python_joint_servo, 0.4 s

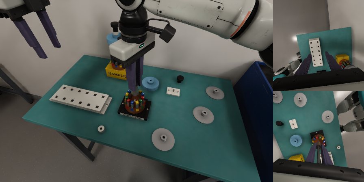R joints 97 4 -83 79 95 -99 -160, 453 36 150, 0 -1 -100, -82 57 -1, 21. L joints 114 47 -97 74 103 -104 -74, 524 340 228, 0 0 -100, 98 -19 0, 60. Torso joints 347. Base. Head 5 49. Camera 148 6 463, 66 5 -75, 8 -100 0
right.servo_j([1.694, 0.072, -1.450, 1.371, 1.663, -1.728, -2.795])
right.gripper.move(0.021)
left.servo_j([1.985, 0.825, -1.701, 1.292, 1.793, -1.816, -1.290])
left.gripper.move(0.060)
torso.move(0.347)
base.move(0.000, 0.000, 0.000)
head.move(0.081, 0.849)

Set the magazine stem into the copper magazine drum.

right.servo_j([1.633, 0.079, -1.482, 1.394, 1.616, -1.680, -2.792])
right.gripper.move(0.000)
left.servo_j([1.985, 0.826, -1.701, 1.293, 1.793, -1.816, -1.290])
